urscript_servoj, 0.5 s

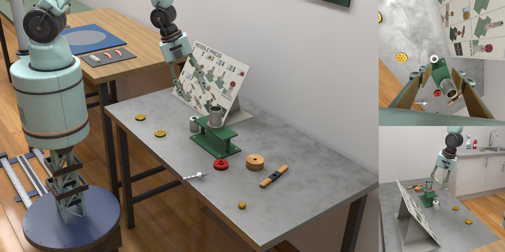R joints 38 36 141 16 -19 64, 490 -392 197, 22 -29 -93, 84 -43 33, 70. Torso joints 233. Camera -496 -1828 1030, 48 72 -50, 83 -56 -1
servoj([0.6557, 0.6291, 2.4679, 0.2823, -0.3306, 1.1256])
rq_move(154)
set_torso([0.233])

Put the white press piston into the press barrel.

servoj([0.5637, 0.7272, 2.4840, 0.4886, -0.4477, 0.3527])
